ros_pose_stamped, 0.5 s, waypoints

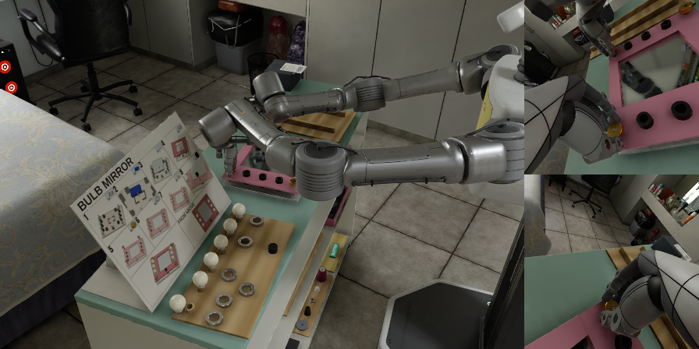R 779 -82 877, 1 -1 -100, 55 -83 1, 14, tips 16 35 134, 25 62 134, 6 69 135, -11 47 60. L 769 147 877, 0 0 -100, -33 94 0, 18, tips 16 -35 133, 26 -71 135, 6 -68 135, -11 -47 60. Base. Camera 243 1255 1740, 29 -76 -59, -93 -36 -1
right_pose: {position: {x: 0.7786, y: -0.0816, z: 0.8770}, orientation: {x: 0.958, y: 0.288, z: 0.003, w: 0.004}}
right_gripper: {position: 0.0144}
right_thumb: {thumb_x: 0.0160, thumb_y: 0.0350, thumb_z: 0.1336}
right_index: {index_x: 0.0247, index_y: 0.0620, index_z: 0.1339}
right_middle: {middle_x: 0.0059, middle_y: 0.0694, middle_z: 0.1354}
right_ring: {ring_x: -0.0107, ring_y: 0.0465, ring_z: 0.0605}
left_pose: {position: {x: 0.7694, y: 0.1469, z: 0.8771}, orientation: {x: 0.169, y: -0.986, z: 0.000, w: 0.001}}
left_gripper: {position: 0.0178}
left_thumb: {thumb_x: 0.0161, thumb_y: -0.0352, thumb_z: 0.1331}
left_index: {index_x: 0.0255, index_y: -0.0705, index_z: 0.1353}
left_middle: {middle_x: 0.0056, middle_y: -0.0678, middle_z: 0.1348}
left_ring: {ring_x: -0.0106, ring_y: -0.0466, ring_z: 0.0605}
base: {forward: 0.0000, left: 0.0000, turn_left: 0.000}

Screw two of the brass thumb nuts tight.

right_pose: {position: {x: 0.7787, y: -0.0818, z: 0.8771}, orientation: {x: 0.958, y: 0.286, z: 0.003, w: 0.003}}
right_gripper: {position: 0.0004}
right_thumb: {thumb_x: 0.0160, thumb_y: 0.0630, thumb_z: 0.1226}
right_index: {index_x: 0.0234, index_y: 0.0545, index_z: 0.1314}
right_middle: {middle_x: 0.0058, middle_y: 0.0503, middle_z: 0.1274}
right_ring: {ring_x: -0.0107, ring_y: 0.0459, ring_z: 0.0606}
left_pose: {position: {x: 0.7691, y: 0.1475, z: 0.8775}, orientation: {x: 0.167, y: -0.986, z: -0.001, w: 0.000}}
left_gripper: {position: 0.0263}
left_thumb: {thumb_x: 0.0159, thumb_y: -0.0313, thumb_z: 0.1332}
left_index: {index_x: 0.0247, index_y: -0.0745, index_z: 0.1354}
left_middle: {middle_x: 0.0056, middle_y: -0.0728, middle_z: 0.1345}
left_ring: {ring_x: -0.0106, ring_y: -0.0459, ring_z: 0.0608}
base: {forward: -0.0001, left: 0.0000, turn_left: 0.000}
